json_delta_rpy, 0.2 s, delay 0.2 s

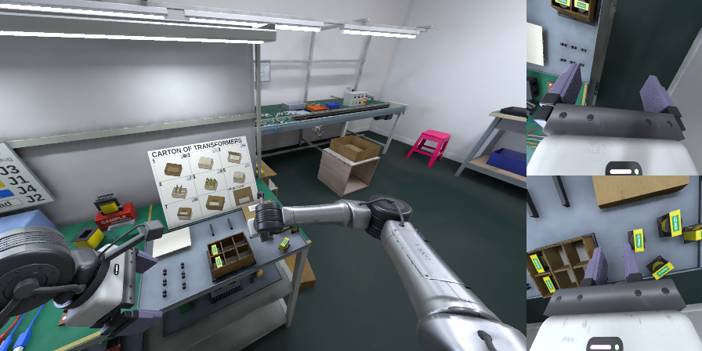R 540 -341 92, 46 -20 -87, -41 -91 0, 27. L 485 -9 253, -4 -41 -91, -97 24 -6, 94. Base. Camera 224 -61 610, 61 -57 -55, -69 -73 0

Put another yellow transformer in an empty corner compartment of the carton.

{"right": {"position": {"x": -1.5, "y": -8.9, "z": 0.2}, "rotation": {"roll": 0.0, "pitch": 0.0, "yaw": -0.3}}}
